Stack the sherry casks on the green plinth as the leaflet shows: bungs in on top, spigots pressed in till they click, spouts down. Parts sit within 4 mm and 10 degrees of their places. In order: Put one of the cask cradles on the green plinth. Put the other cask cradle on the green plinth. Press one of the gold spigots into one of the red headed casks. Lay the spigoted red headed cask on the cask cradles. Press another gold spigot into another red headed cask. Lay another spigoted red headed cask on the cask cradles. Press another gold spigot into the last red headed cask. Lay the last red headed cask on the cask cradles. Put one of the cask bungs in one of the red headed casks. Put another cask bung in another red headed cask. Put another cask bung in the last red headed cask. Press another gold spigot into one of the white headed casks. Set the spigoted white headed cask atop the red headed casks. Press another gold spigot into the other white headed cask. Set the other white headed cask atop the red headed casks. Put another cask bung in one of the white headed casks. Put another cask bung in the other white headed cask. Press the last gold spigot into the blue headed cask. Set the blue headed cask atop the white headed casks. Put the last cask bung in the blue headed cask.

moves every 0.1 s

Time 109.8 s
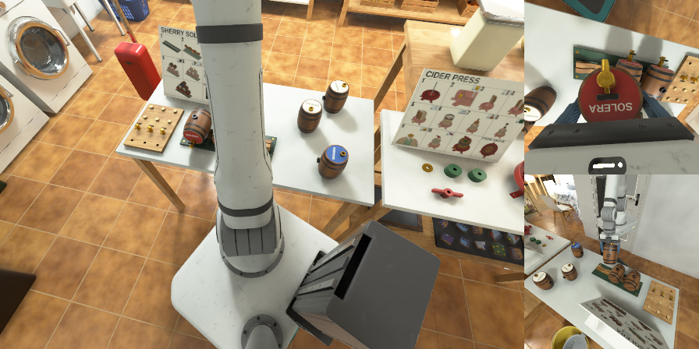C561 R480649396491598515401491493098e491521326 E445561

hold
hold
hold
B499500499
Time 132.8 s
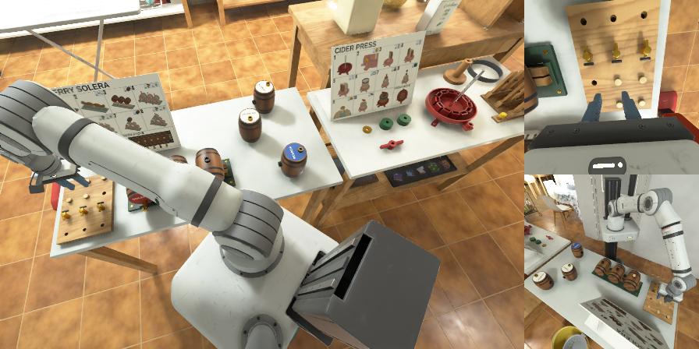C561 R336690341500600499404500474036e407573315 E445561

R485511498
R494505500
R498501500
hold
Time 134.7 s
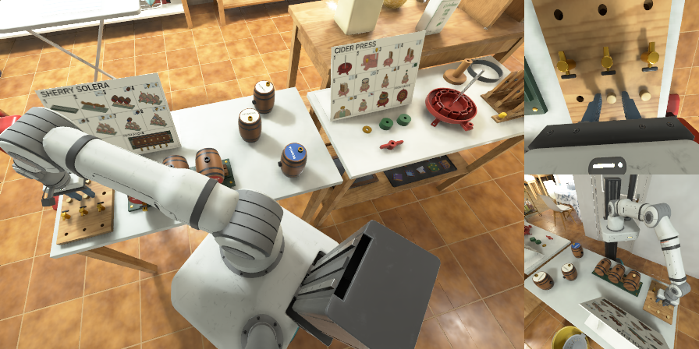C561 R334705338500600499404500474036e402587315 E445561

hold
hold
hold
hold
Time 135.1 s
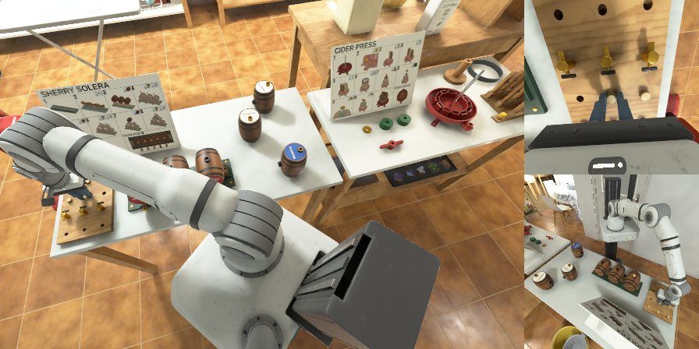C561 R334705338500600499404500474019e402587315 E445561

hold
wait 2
R500499500
R500496500
R500491500
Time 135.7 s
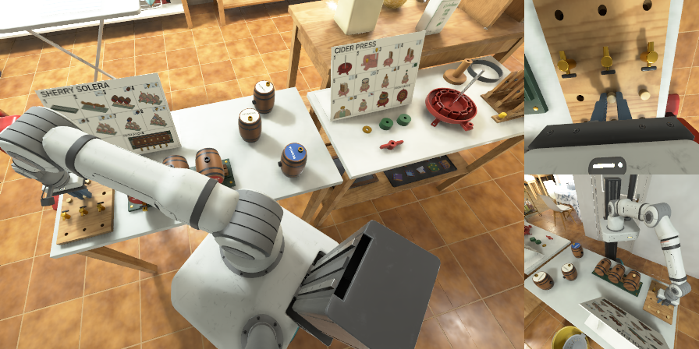C561 R334705338500600499404500474016e402586315 E445561

R502485500
R507477501
R514470504
R527465507
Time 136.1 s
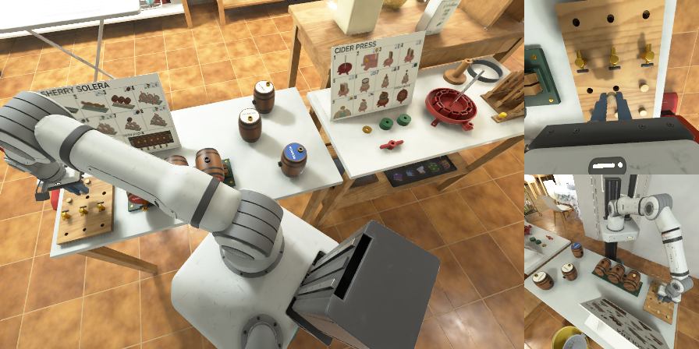C561 R337696339500600500404500474016e405578315 E445561

R540464510
R550464514
R555466516
R557469518
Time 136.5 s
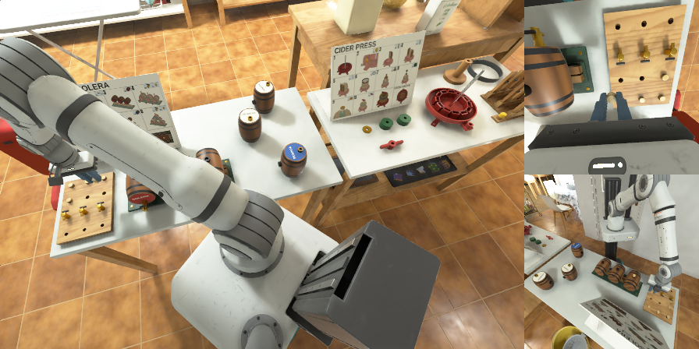C561 R358680345499600500404499474016e416558317 E445561

R557471519
R559474520
R560478520
R562483518
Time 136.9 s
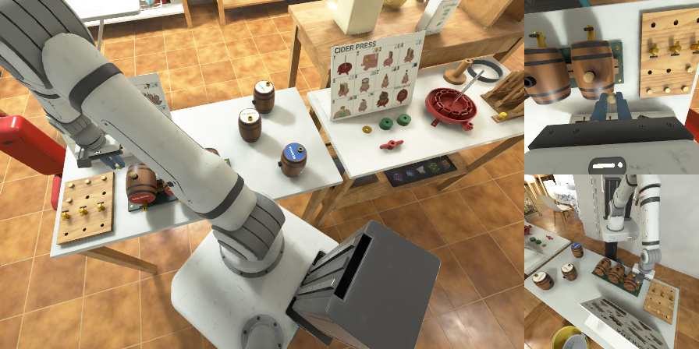C561 R382670353499600500404499474016e432542320 E445561

R564487515
R565490510501499499500
R565493505
R558496500
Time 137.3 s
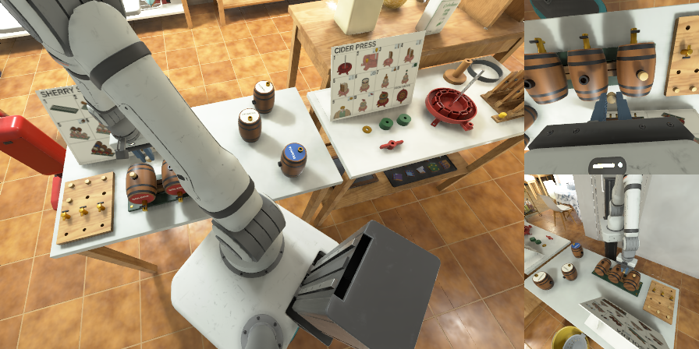C561 R405667356500600500404500473016e447532321 E445561

R548498498
R532499498
R519499498
R508499499
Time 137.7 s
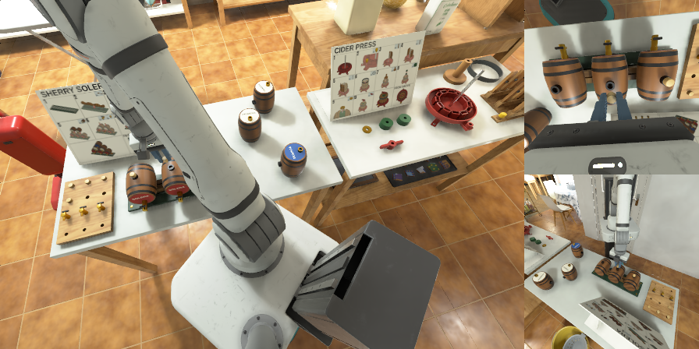C561 R420666355500600500404500473016e454528321 E445561

hold
hold
hold
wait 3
R500502500
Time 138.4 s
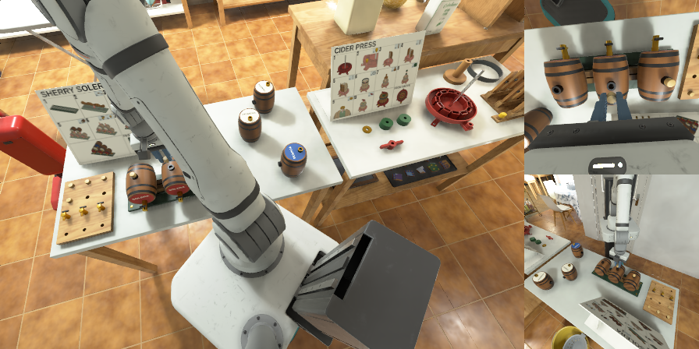C561 R420666355500600501404500473016e455527321 E445561

R501505499500501500500
R501509498
R501511498
R500513498
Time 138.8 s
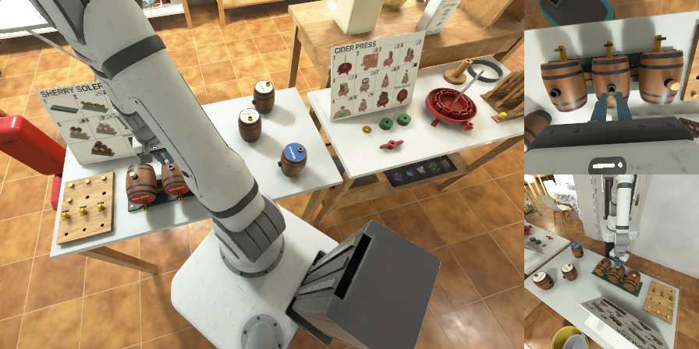C561 R420670355500600501404501474016e453529323 E445561

R500514498499501501500
R501512498
R501508500
R500505500
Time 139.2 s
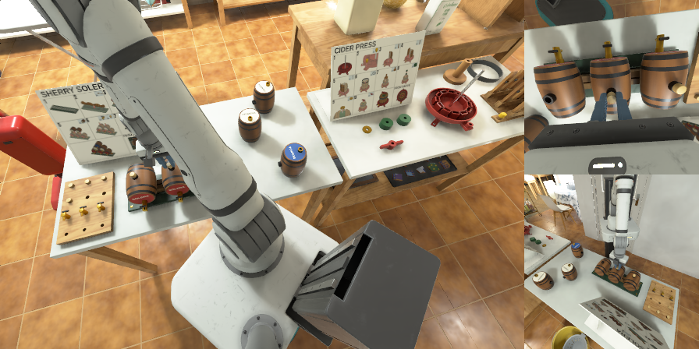C561 R420674354499600500403499475016e451531325 E445561

R500504500
hold
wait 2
R500504500
R500505500
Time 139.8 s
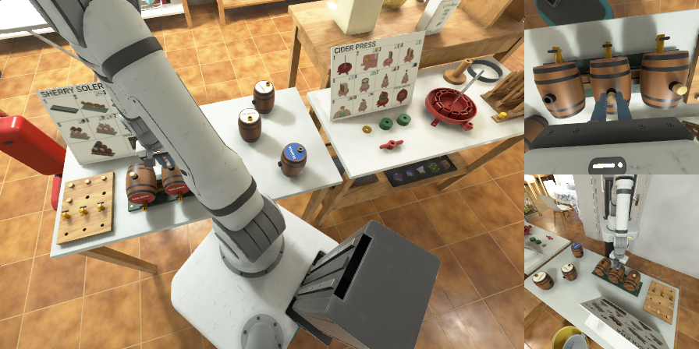C561 R420674354499600500403499475016e450532325 E445561

R500508500
R500511500
R500513500
R500512500
